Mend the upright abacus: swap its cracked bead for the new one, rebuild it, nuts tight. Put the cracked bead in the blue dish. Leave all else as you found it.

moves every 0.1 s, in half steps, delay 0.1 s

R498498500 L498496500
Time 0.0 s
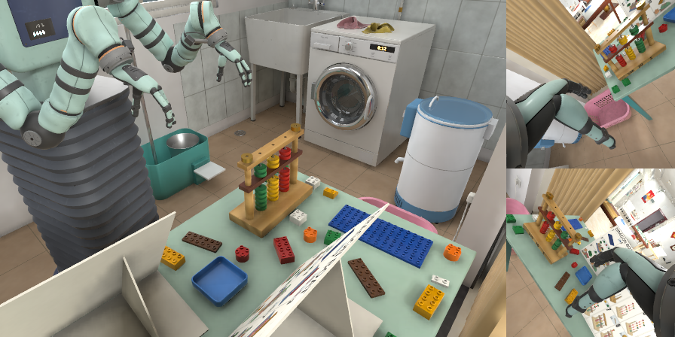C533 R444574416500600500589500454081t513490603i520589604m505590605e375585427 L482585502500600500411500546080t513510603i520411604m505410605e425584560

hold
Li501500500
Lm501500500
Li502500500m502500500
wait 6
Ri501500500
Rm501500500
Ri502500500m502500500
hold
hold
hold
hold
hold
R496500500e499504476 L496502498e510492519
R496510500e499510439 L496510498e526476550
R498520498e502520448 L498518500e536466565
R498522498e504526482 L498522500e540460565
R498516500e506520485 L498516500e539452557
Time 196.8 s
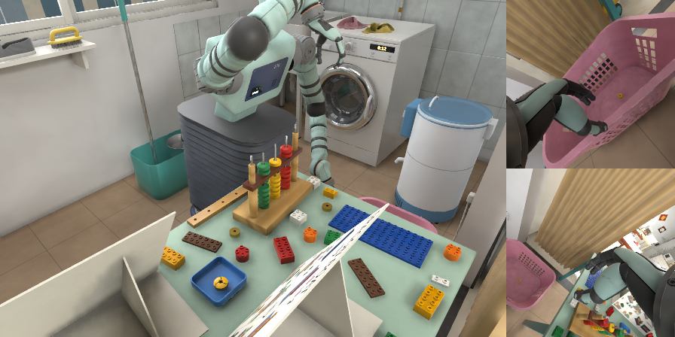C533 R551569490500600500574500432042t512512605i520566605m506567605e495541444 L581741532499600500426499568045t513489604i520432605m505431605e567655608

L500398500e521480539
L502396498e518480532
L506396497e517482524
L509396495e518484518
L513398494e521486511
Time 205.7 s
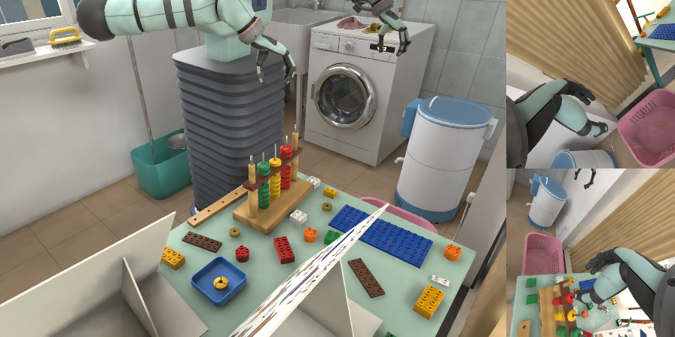C533 R511568455500600500600500505042t512512605i520566605m505567605e415529450 L605571522501600501426500568046t513490604i520432605m505431605e600539611

hold
B500499499
B501494493
B502485480
L495496495500500500500 B503474466
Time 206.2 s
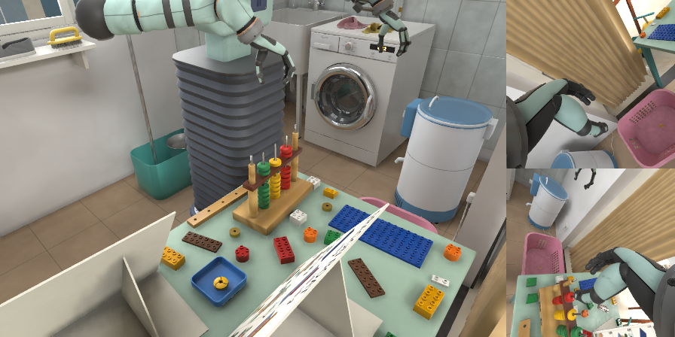C533 R509568454500600500600500503042t512512605i520566605m505567605e410529449 L604571519500600500427500569046t513490604i520432605m505431605e600539604

B504463454
B505455444
B505449436
B504445430
B504444428
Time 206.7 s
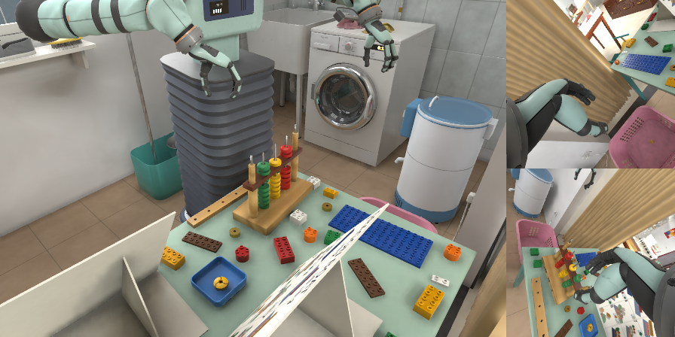C533 R474569433500600500599500485042t512512605i520566605m505567605e378529448 L579571480500600500441500581046t513490604i520432605m505431605e592539568

B505445430
B505448434
B504454442
B504462452
L507498507 B503471463
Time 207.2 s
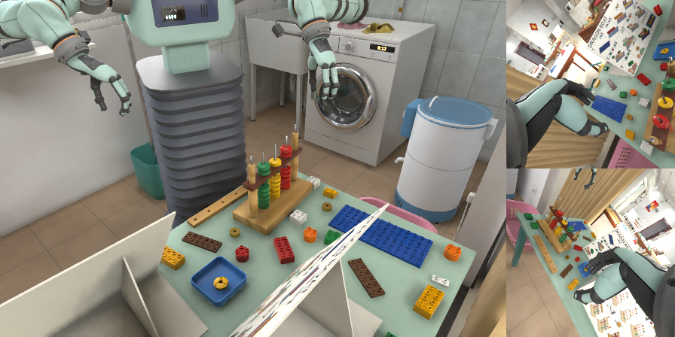C533 R416569416501600500591499458042t512512605i520566605m505567605e325529457 L529571433501600500465500594046t513490604i520432605m505431605e565538511

B502482477
B501493491
hold
hold
hold
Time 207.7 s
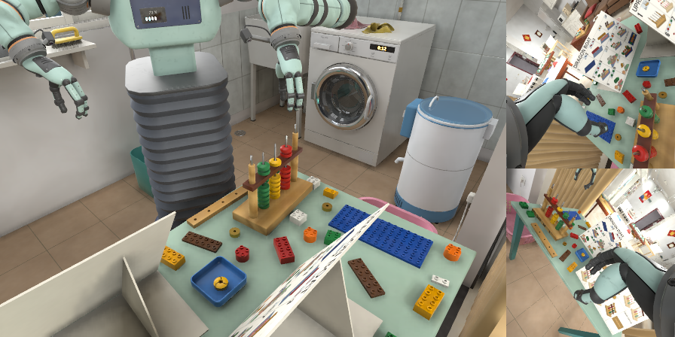C533 R404569416501600500588499453042t512512605i520566605m505567605e318529460 L518571425501600500471500596046t513490604i520432605m505431605e560539504

hold
hold
hold
hold
hold
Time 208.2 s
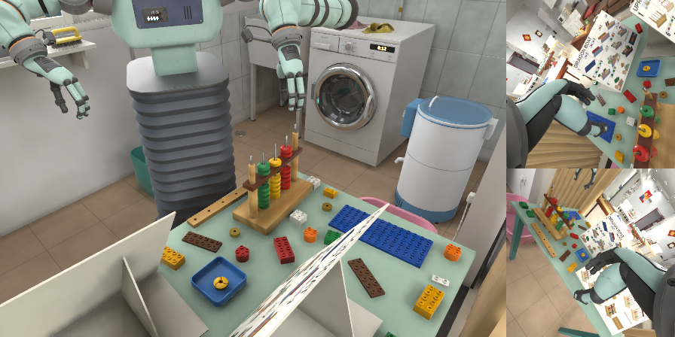C533 R403569415501600500588499453042t512512605i520566605m505567605e318529460 L518571425501600500471500596046t513490604i520432605m505431605e560539504

hold
hold
hold
hold
hold
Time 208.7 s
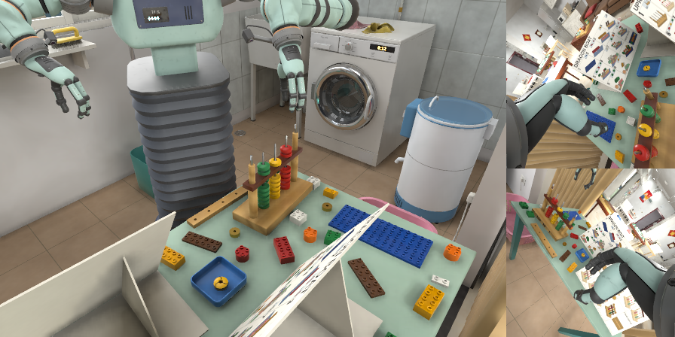C533 R404569415500600500588500453042t512512605i520566605m505567605e318529460 L518571425501600500471500596046t513490604i520432605m505431605e560539504

L484516514500496502500t500498500i500502500m500502500
L469536526498490502500t500496500m500501500
L455552537498486502500t501490499i500505500m500504500
L446562544498484504500t500498500i500501500m500501500
L443568541498482504500t500502500
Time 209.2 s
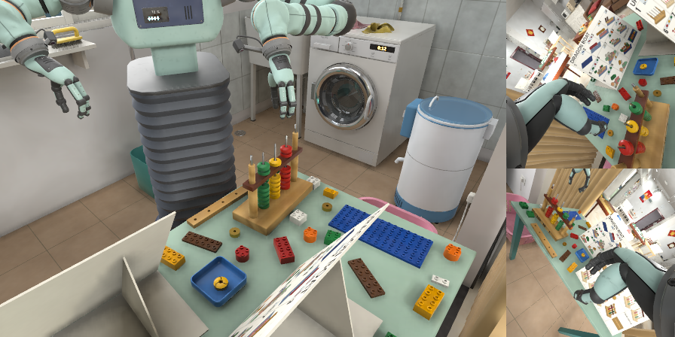C533 R404569416500600500588500453042t512512605i520566605m505567605e318529460 L510580431499600499463501593037t513484604i520435605m505434605e557547504

L443572537498482504500
L444574529498482504500i500499500
L445576524497482506500
L446580514497482506500
L449582506498482504500
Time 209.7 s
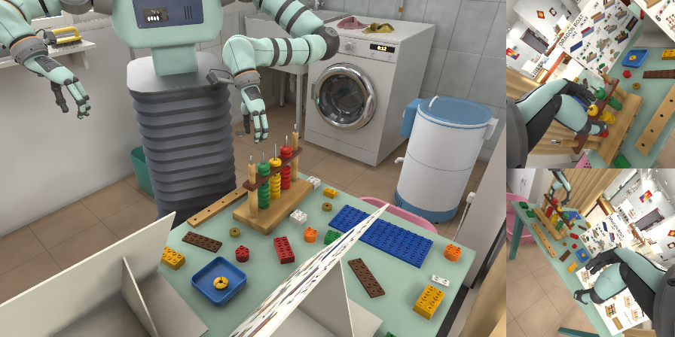C533 R404569415500600500588500453042t512512605i520566605m505567605e318529460 L496599439496600496448501586041t513487604i520434605m505433605e548561503

L450582498498482504500e441550491
L451582488498482504500e439540485
L456582479498482504500e438534482
L461578475497482506500e440526481
L468562478496486503500
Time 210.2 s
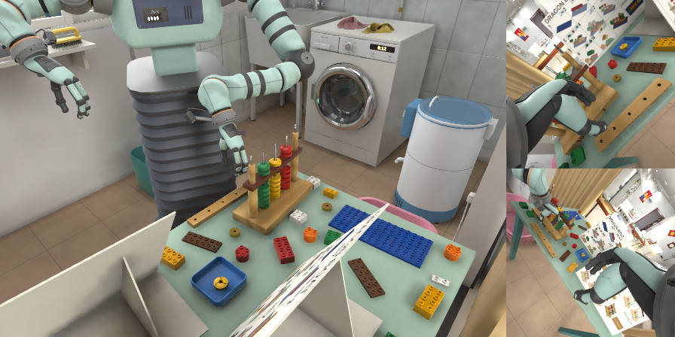C533 R404569415500600500588500453042t512512605i520566605m505567605e318529460 L482623436493600494434500575041t513488604i520434605m505433605e530575500

L478542481496490502500
L491522491
hold
L502496502500500502500
hold
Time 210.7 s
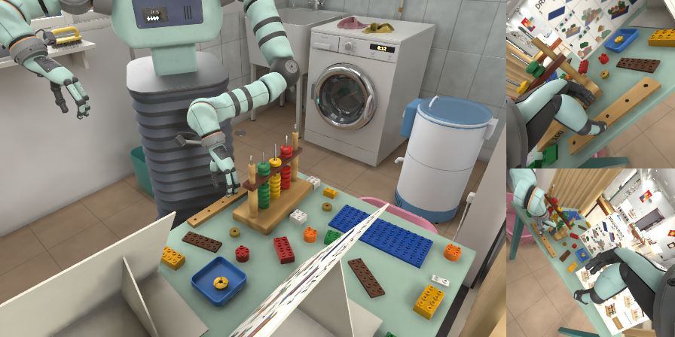C533 R404569415501600500588499453042t512512605i520566605m505567605e318529460 L476634432492599491428501569041t513488604i520434605m505433605e521578498

L500500500
L498514498
L496528498
L498532500
L500532500e493500493
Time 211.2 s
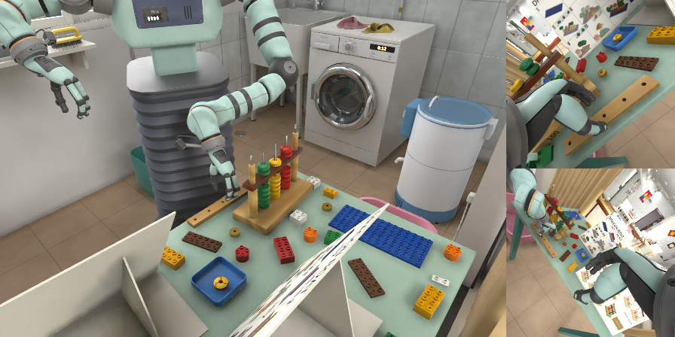C533 R404569415501600500588499453042t512512605i520566605m505567605e318529460 L476638431492599491428500569041t513488604i520434605m505433605e520579497

L502526502e493498493
L502518502
L502508502
hold
hold
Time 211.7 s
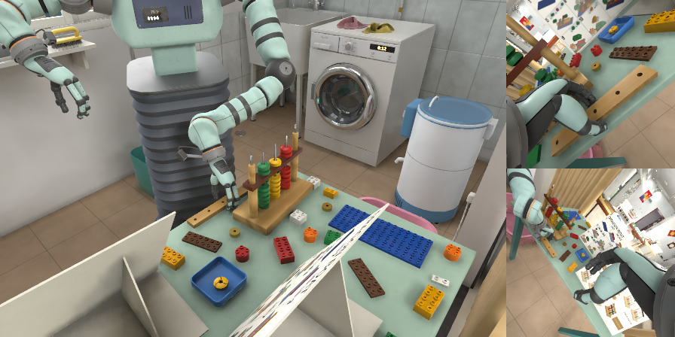C533 R404569415501600500588499453042t512512605i520566605m505567605e318529460 L476645431492599491428500569041t513488604i520434605m505433605e518579497

hold
L500498502
Lt500497500i500503500m500502500
L502498502t500495500i500505500m500505500
L502500502t500495500i500505500
Lt500496500i500505500m500504500
Lt500496500i500505500m500504500
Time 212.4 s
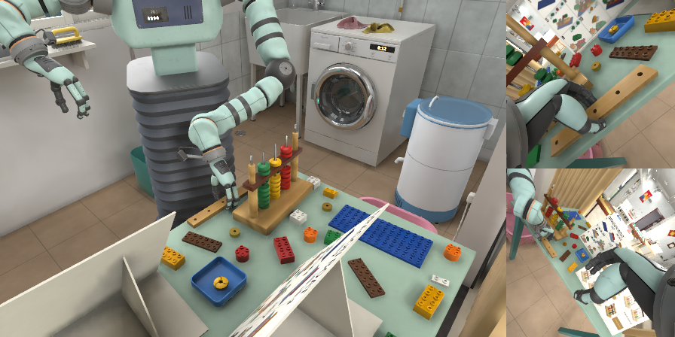C533 R404569415501600500588499453042t512512605i520566605m505567605e318529460 L476645431492599491428500569033t513483604i520438605m505437605e518579497

Li500505500m500504500
Lt500496500i500505500m500504500
Lt500501500i500500499m500504501
Lm500504501
Lm500504501
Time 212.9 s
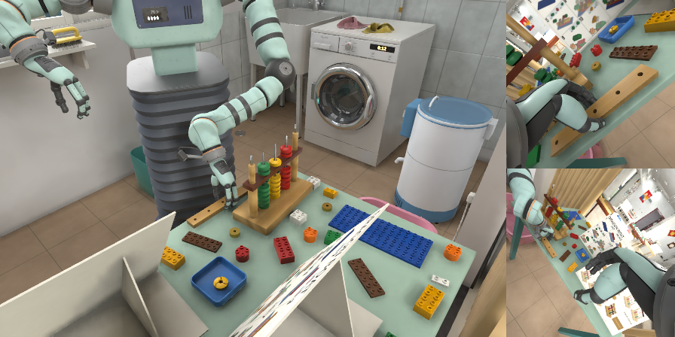C533 R404569415501600500588499453042t512512605i520566605m505567605e318529460 L476645431492599491428500569028t513482605i520442605m506441605e518579497

Li500499501m500505500
L500494504t500494499i500501500m500503499
L500488504t501482496i499507499m499507497
L500478502t502471491i498512497m499511495
L500472502t503471490i498513497m499514494
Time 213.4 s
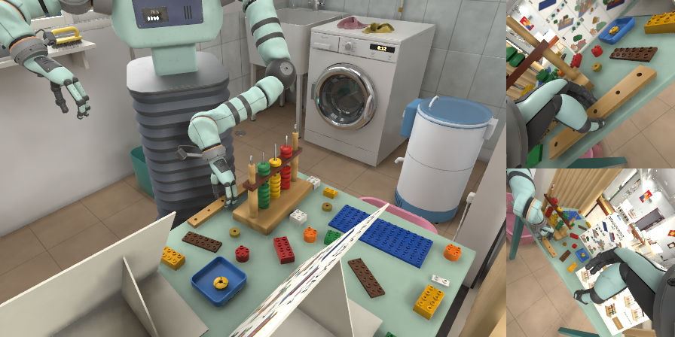C533 R404569415501600500588499453042t512512605i520566605m505567605e318529460 L476643431492599491428500569025t513480604i520442605m505443605e519579497

L502478500t503472490i499514496m500516494
Lt501479493i499511497m500512495
Lt501480494i499510497
Lm499511496
hold
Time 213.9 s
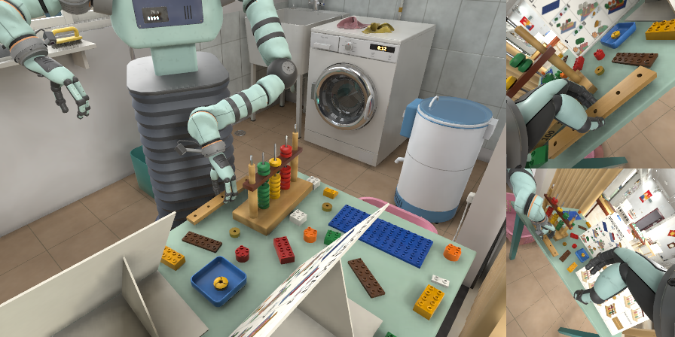C533 R404569415501600500588499453042t512512605i520566605m505567605e318529460 L476640431492599491428500569024t513480604i520443605m506443605e519579497

hold
hold
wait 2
R515498510499492494500t500503500i500499500m500499500 L502476504
R532502516498484486500t501507499i499497499m500497499 L503456504498500502500e518492500
R546504522498480480500t500502500i500499500m500499500 L505454507493506509500t501478493m499512495
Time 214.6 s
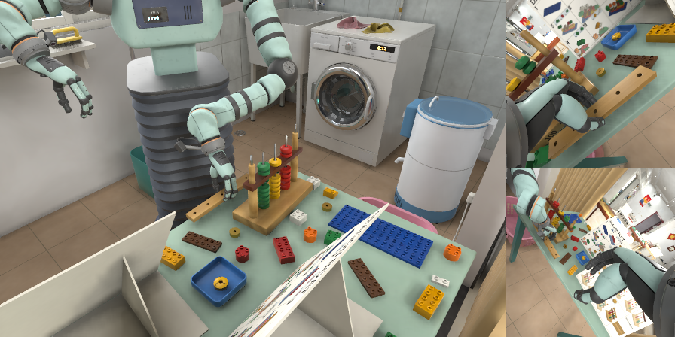C533 R406569416504600499590496457040t513513605i520566605m505566605e319530460 L476637431491599491428500569024t513480604i520443605m505443605e520579498

R555504525499476476500t500505500i500497500m500497500 L505462511490512517500t501475492i499511497m499513495
R559504527497472475500t500499500i500499500m500499500 L506464515485514522500t502473490i499513496m499515494
R559506527497472475500t500499500i500499500 L508464517482516528500t502471489
R559506527497474473500 L508464519482518530500
R557506527497474473500 L508464519482518528500
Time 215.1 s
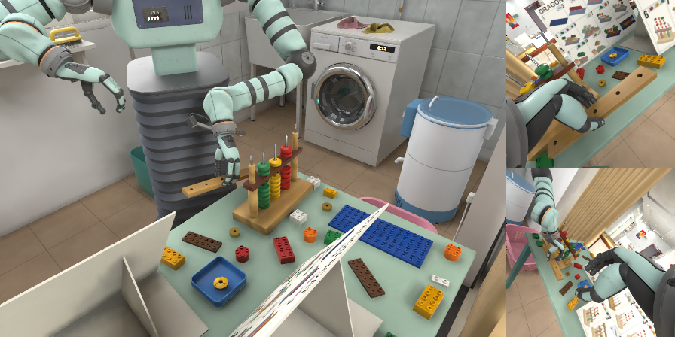C533 R424571424529596502594471483035t513516604i520564605m505564605e325547458 L477626434467592480439496579024t512480604i520443605m505443605e537573505

R557506527497472473500 L508462519482518528500e559466531
R557506525497472473500 L508462517482518530500
R557506525499474474500 L508464517482518530500
R557506525499474476500 L506464517482518528500
R557508525497472475500 L506464517482518528500
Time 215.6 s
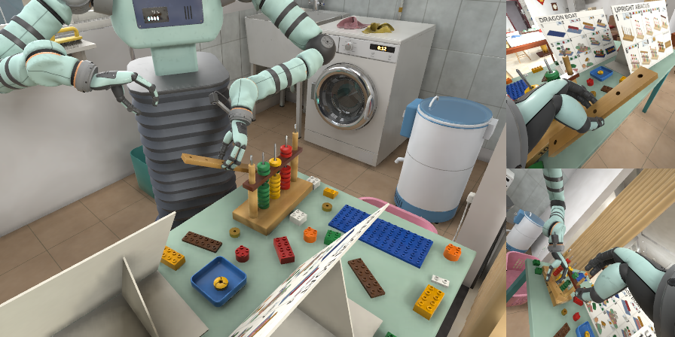C533 R441573430550586511586449508036t513515604i520564605m505564605e338563457 L478615439441576474455496589024t512480604i520443605m505443605e551565515

R555508525497474475500 L508466517480518530500
R546504520498480480500 L508466517480518530500
R533502514498486486500 L506466515482518528500
R515500510499492492500 L503474510487514523500
L501482508490508515500
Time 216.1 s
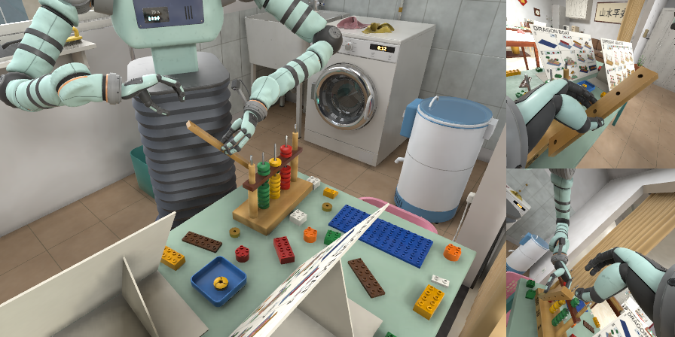C533 R452575435561577519573436523036t513515604i520564605m505564605e349572457 L479607442421555474469500595024t512480604i520443605m505443605e556562525

L502490504495504507500t504475491i498512496m500514494
L500496502t503480494i498509497m500512495
hold
Lm500511496
hold
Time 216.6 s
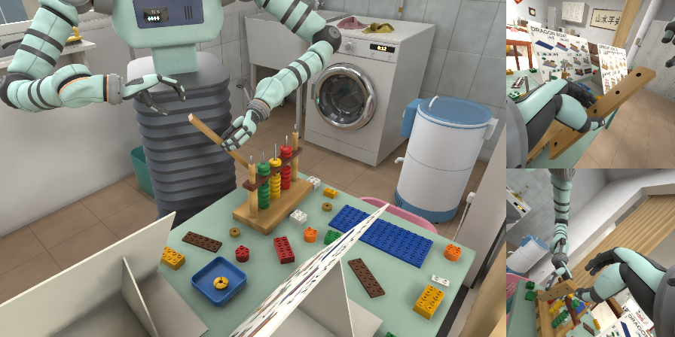C533 R452575435561577519573436523036t513515604i520564605m505564605e349572457 L479605443417551475472502596024t513480604i519443605m505443605e556563528

hold
R509510505t500504500i500496500m500496500
R521524507i500498500m500498500
R525526507t500501500
R523524509t500501500i500499500m500499500
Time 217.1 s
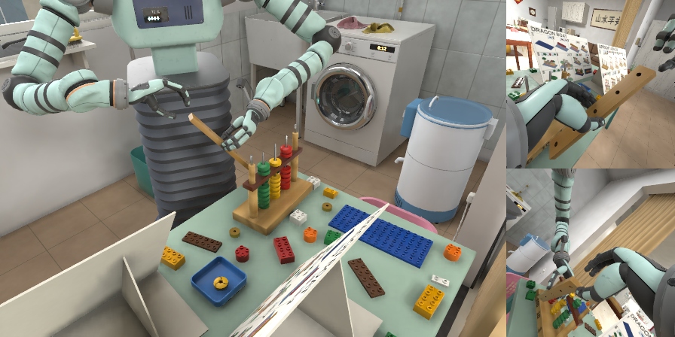C533 R455579436561576520573436523030t513518604i520561605m505562605e352574458 L479605443417551475472502596024t513480604i519443605m505443605e556563528

R517520508t500505499i500496499m500497499
R513516508t500501500i500499500m500499500
R511514505t500505500i500498500m500498500
R511512505t500498501i500501501m500500501
R511512505
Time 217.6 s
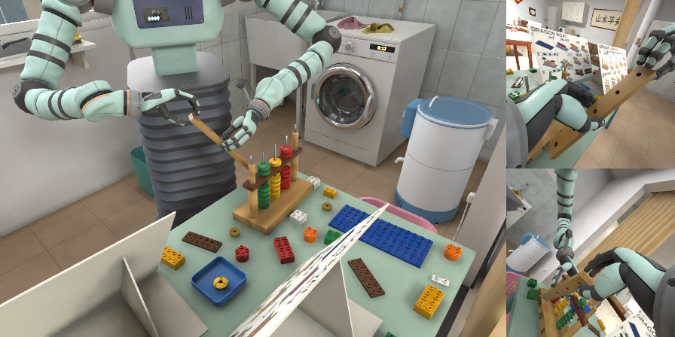C533 R460585437561576520573436523025t513522604i520559605m505560605e357578459 L479605443417551475472502596024t513480604i519443605m505443605e556563528

R511512505
R507506505t500499500
hold
hold
hold
hold
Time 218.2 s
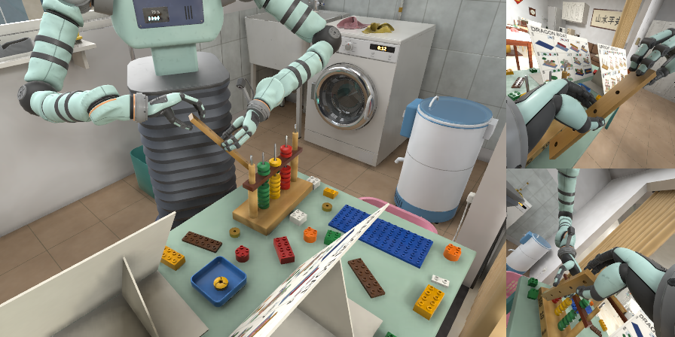C533 R462587438561577519573436523028t513519605i520560606m505560605e358579460 L479605443417551475472502596024t513480604i519443605m505443605e556563528

Lt500480494i500509498
R498498500
hold
hold
hold
Rt500506500i500493500m500494500
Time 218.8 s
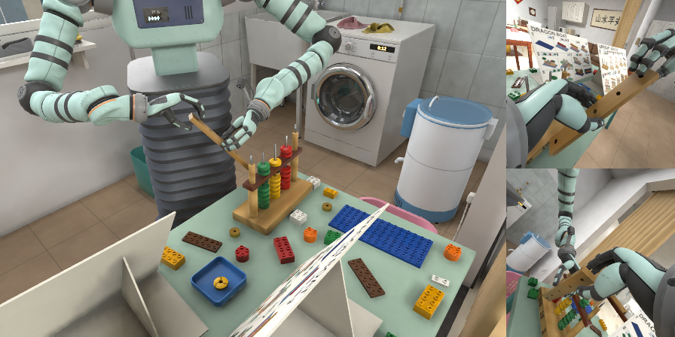C533 R462587438561577519573436523028t513519605i520560606m505560605e358579460 L479605443417551475472502596024t511480604i520443605m506443606e556563528

hold
Rt500506500i500493500m500494500 Lt503479494
Rt500505500i500493500m500494500
Rt500505500i500493500m500494500
Rt500505500i500493500m500494500
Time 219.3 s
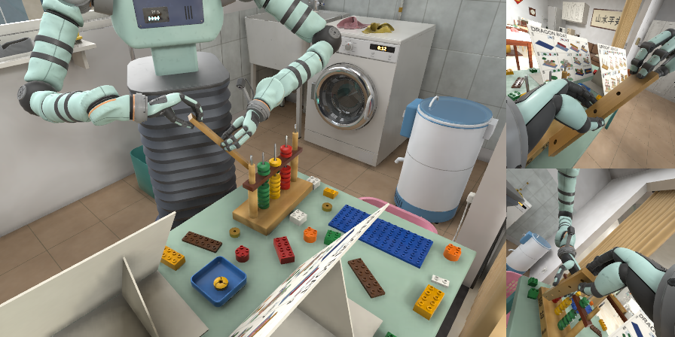C533 R462587438561577519573436523011t513527605i520550606m505551606e358579460 L479605443417551475472502596024t512480604i520443605m506443606e556563528

Rt500501500i500497499m500494500
Rt500503499i499496499m500499499
Rt501516494i498491496m499494496
Rt503529487i497486494m499489493
Rt505535481i496481491m499485491
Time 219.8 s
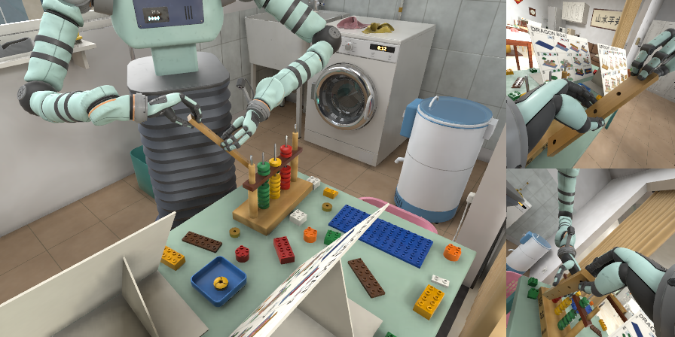C533 R462587438561577519573436523007t513528605i520547606m505548605e358579460 L479605443417551475472502596024t512480604i520443605m506443606e556563528

hold
Rt504533482
hold
Rt503526488i499485494m501488494
Rt502524490i499486495m502489495
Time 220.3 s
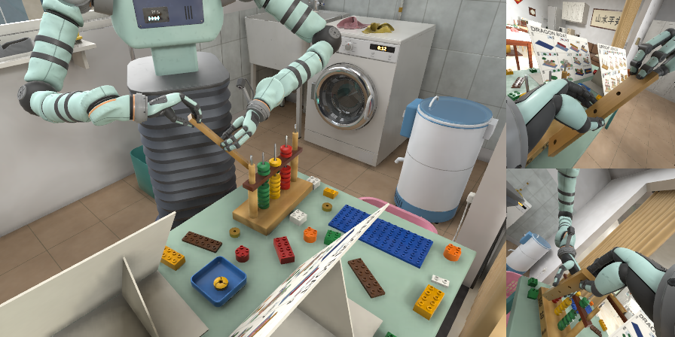C533 R462587438561576520573436523005t513529604i518547606m503548605e358579460 L479605443417551475472502596024t512480604i520443605m506443606e556563528

Rt501518493i499490496m501491496
Rt500507498i499496499m500497499
Rt499500500i499501500m498500500
Rt500500499i499502500m499501500
Rt500499499i499502499m499502499
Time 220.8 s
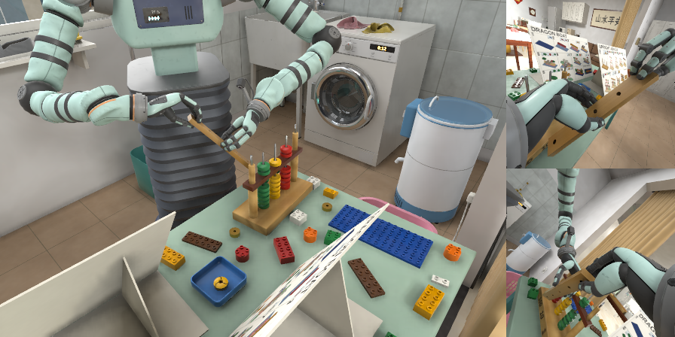C533 R462587438561576519573436523009t513527605i518548606m504549606e358579460 L479605443417551475472502596024t512480604i520443605m506443606e556563528

Rt500499499i499502499m499503499
Rt500496500i499507500m499506500
Rt500494500i501510500m501508500
R500496504i502507500m502505500
Rt500497500m502503500 Lt504479494
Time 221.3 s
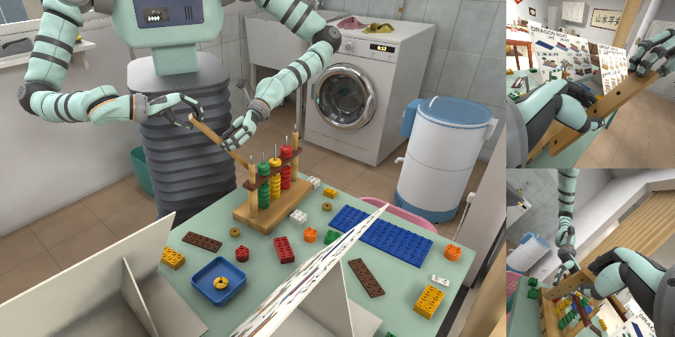C533 R462587438561577519573436523021t513522604i518556606m503556605e358579460 L479605443417551475472502596024t512480604i520443605m506443606e556563528

hold
Ri501500500m501501500
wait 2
Rt500501500
hold
R500498502
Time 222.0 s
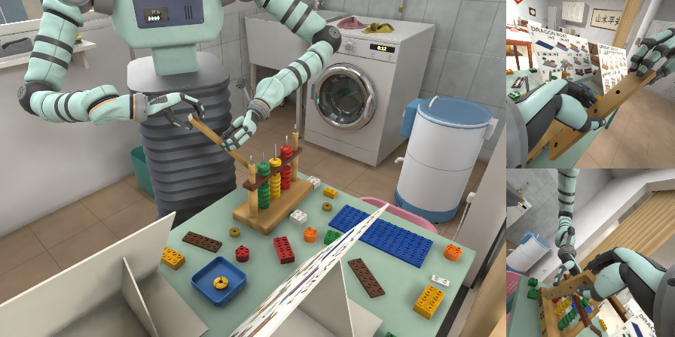C533 R462587438561577519573436523025t513521604i520558605m505558605e358579460 L479605443417551475472502596024t514480605i520443605m506443605e556563528

R502502504 Lt501479494
R503504506
R503504506
R503504506
R502502504
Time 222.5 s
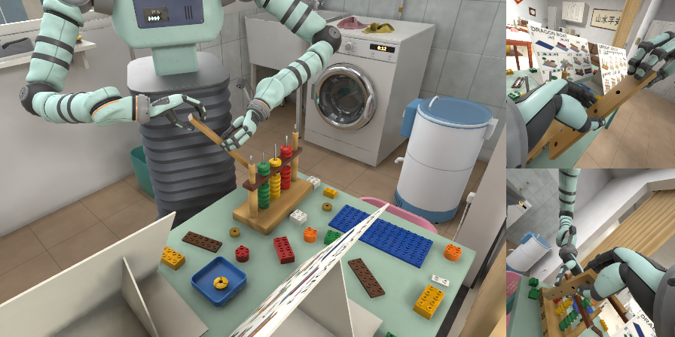C533 R463589439561577519573436523024t513521604i520558605m505558605e359579461 L479605443417551475472502596024t514480605i520443605m506443605e556563528

hold
hold
R500498500t500502500i500497500m500498500
R500498498t500504500i500494500m500496500
hold
Rt500503500i500494499m500496500
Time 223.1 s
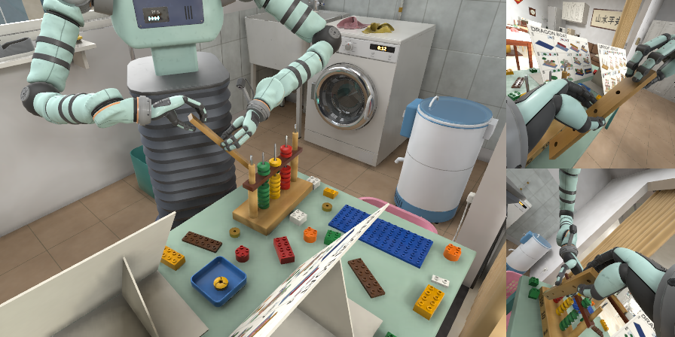C533 R463589439561577519573436523019t513524604i520554606m505555605e359580461 L479605443417551475472502596024t514480605i520443605m506443605e556563528

Rt500503500i500494499m500496500
Rt500503500i500495500m500496500
Rt500503500i500496500m500496500
Rt500499500i500502500m500496500
Rm500496500 Lt500479494
Rm500496500
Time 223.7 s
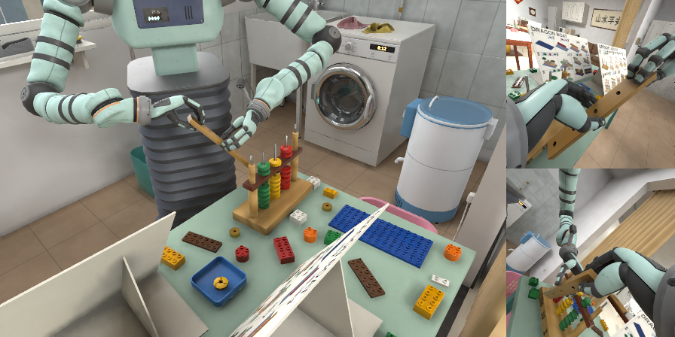C533 R463589439561577519573436523010t513526605i520549605m505549605e359580460 L479605443417551475472502596024t513480605i520443605m506443605e556563528

Rt500507498i499496499m500498499
Rt501520493i498490497m500494496
Rt503530487i497485494m499489493
Rt503529486i497486494m499486492
Ri498485494
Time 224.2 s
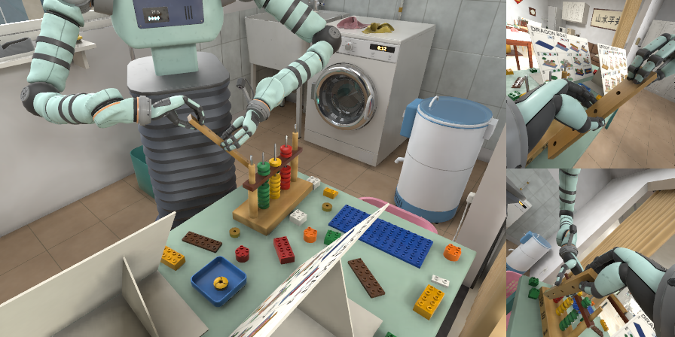C533 R463589439561577519573436523007t513529604i519548605m505548605e360580461 L479605443417551475472502596024t513480605i520443605m506443605e556563528

L500496502498500500500t501478493i498510497m499512495
Lt501475492i498511497m499513495
Lt501477492m500512495
Lt501484496i499507498m500508497
Lt500495499i500502499m500503499
Lt500501500i500499500m499500500
